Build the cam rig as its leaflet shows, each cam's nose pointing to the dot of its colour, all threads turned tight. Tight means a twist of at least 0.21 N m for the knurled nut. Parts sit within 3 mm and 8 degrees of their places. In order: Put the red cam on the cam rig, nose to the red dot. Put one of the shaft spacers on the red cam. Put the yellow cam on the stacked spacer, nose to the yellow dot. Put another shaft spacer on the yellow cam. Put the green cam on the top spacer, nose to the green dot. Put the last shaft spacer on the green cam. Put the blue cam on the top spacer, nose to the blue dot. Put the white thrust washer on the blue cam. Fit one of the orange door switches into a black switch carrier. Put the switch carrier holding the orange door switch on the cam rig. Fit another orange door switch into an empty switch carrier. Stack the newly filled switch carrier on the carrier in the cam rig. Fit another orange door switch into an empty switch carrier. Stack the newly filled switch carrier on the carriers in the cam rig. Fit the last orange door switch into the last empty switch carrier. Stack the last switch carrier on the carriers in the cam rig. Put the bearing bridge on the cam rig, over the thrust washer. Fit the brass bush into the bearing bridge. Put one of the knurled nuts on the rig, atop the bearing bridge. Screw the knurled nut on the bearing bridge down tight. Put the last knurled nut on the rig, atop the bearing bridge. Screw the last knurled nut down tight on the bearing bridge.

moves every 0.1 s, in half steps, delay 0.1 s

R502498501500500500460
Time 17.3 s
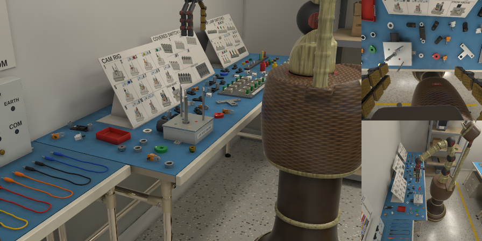C520 R511564647499600500544500590132e598441625

R507506502500506500460
R512518505500514500460
R521542509500530500500
R529568515500548500460
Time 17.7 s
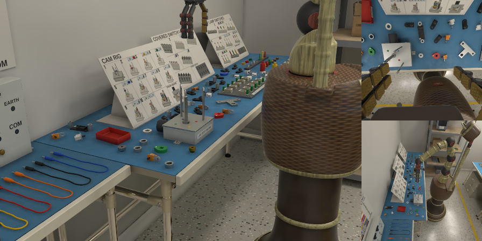C520 R512568648500600500553500585123e597442625

R536592520500562500460
R541602523500570500460
R543606522500572502460
R543606522502572501460
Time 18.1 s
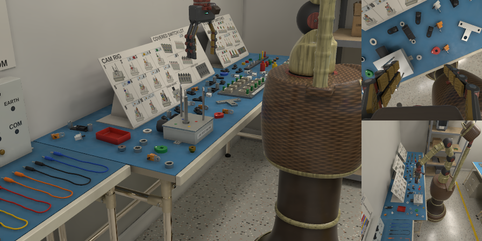C520 R519589652500600500586500551087e589445629

R543606522502572500466
R542604520500574500500
R543606522500574502500
R543606522502572501500
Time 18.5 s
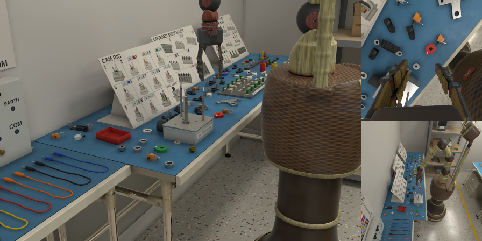C520 R527611657500600499600500501053e576452637

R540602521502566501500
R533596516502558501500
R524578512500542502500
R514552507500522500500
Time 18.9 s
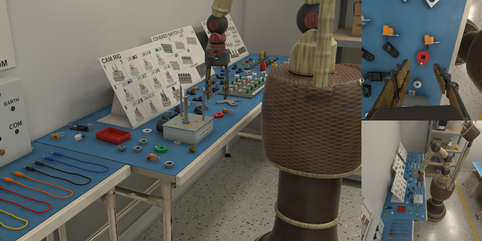C520 R534631660500600499592499461053e564463645

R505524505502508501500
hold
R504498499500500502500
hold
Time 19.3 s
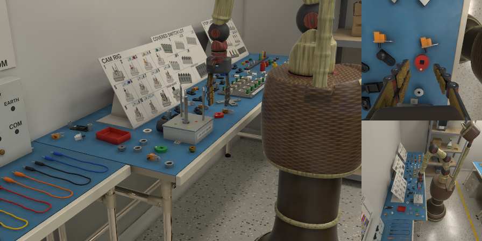C520 R534635660500600500591500458053e561466647

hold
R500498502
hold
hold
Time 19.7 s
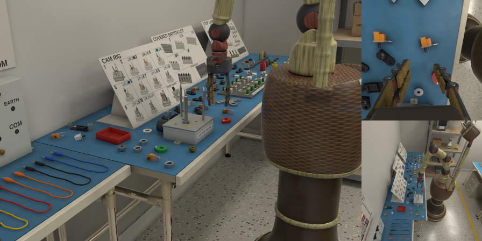C520 R534635660500600500591500458053e561466647

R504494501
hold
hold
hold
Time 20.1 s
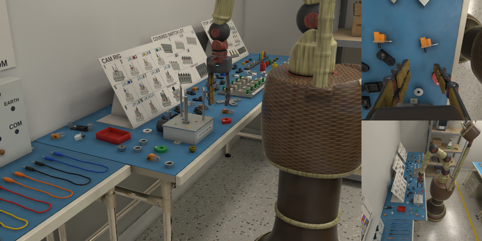C520 R534634661500600500591500458053e562465647

R500496500
R497492497500502500500
R492486492500504500500
R489482490500506500500
R491482490500506500500
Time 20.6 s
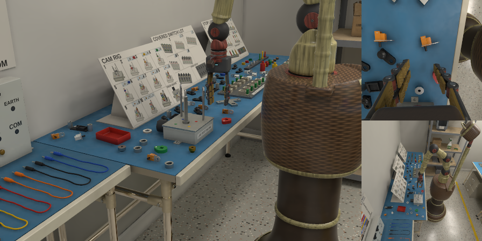C520 R533633659500600500590500456053e562464645

R496490493
hold
R502498501
hold
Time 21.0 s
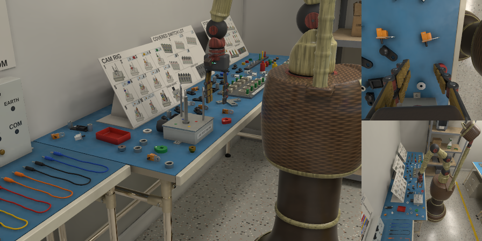C520 R532631658500600500589500454053e563464644

hold
hold
hold
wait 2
B496500500
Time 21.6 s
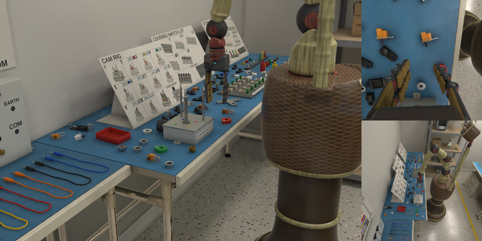C520 R532631658500600500589500454053e563463644

B483499500
R506496499 B468499499
B459498499
B462499499
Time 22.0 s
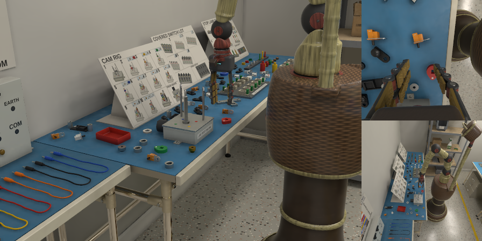C520 R542631654500600500589500454053e573463640

B474499500
hold
hold
hold
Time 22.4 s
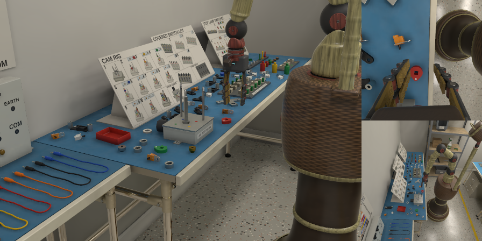C520 R548631651500600500589500454053e578464637

hold
hold
R496502483500508502500
R476512471500514500500
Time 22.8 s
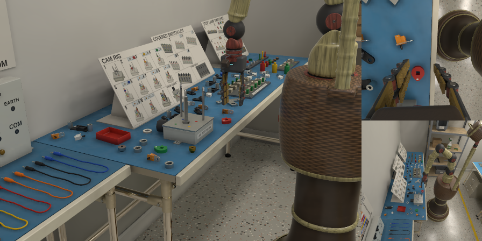C520 R547632650500600500588500453053e578464637

R466516465500516498500
R471512468500516500500
R487506481
R498500492
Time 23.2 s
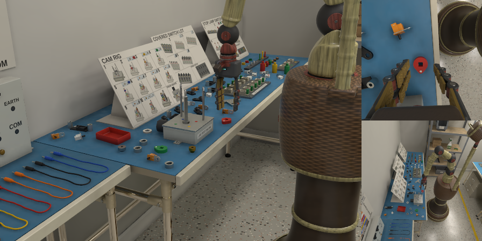C520 R541635644500600500583500444053e572467633

R504496501
hold
hold
hold
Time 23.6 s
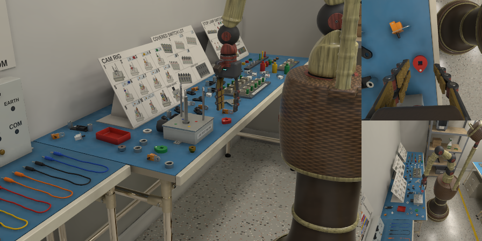C520 R541635644500600500583500444053e572467633

R498510500
R497524503
R497542503
R499550502500502500500
